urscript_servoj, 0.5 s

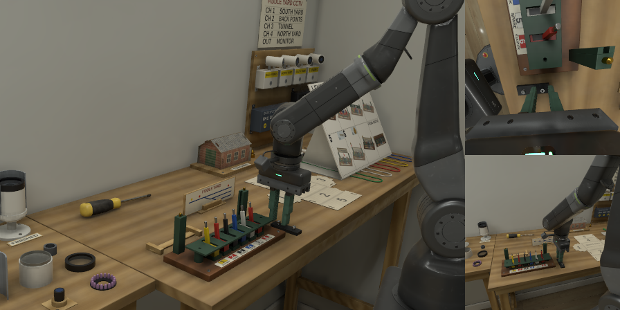R joints -9 21 111 0 48 -67, 410 -9 25, 0 0 -100, 97 -23 0, 22. Torso joints 376. Base. Camera 104 1080 486, 36 -89 -28, -92 -39 8
servoj([-0.1609, 0.3672, 1.9321, 0.0001, 0.8389, -1.1768])
rq_move(203)
set_torso([0.376])
set_base([0.000, 0.000, 0.0000])

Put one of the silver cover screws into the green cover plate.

servoj([-0.1588, 0.3718, 1.9321, 0.0001, 0.8354, -1.1790])
rq_move(254)
